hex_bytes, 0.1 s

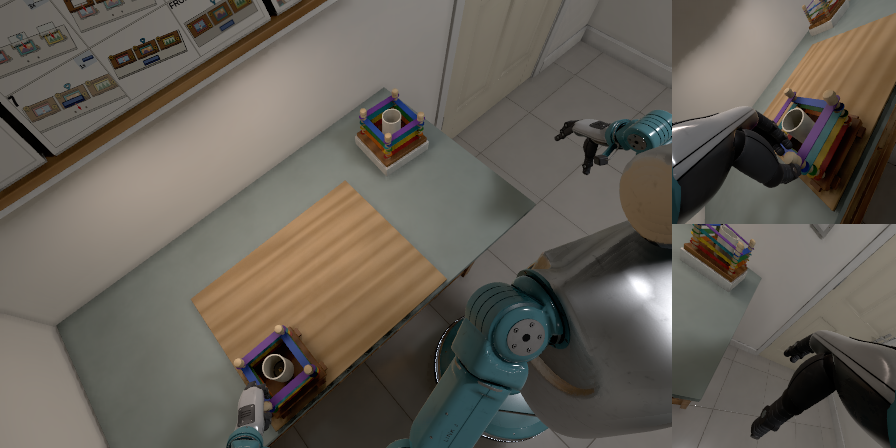R 514 901 611, 0 100 0, -31 0 95, 96, tips 15 -12 123, 21 106 124, 4 106 125. L -268 931 16, -1 100 4, 29 4 -96, 25, tips 15 -27 124, 21 -66 125, 4 -67 125. Base. Camera 1070, -11 89 44, 99 12 0

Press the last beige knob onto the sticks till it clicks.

800800800800800800000800800800800800800800800800800800800800800800BD7800800800800800800800800800800800800
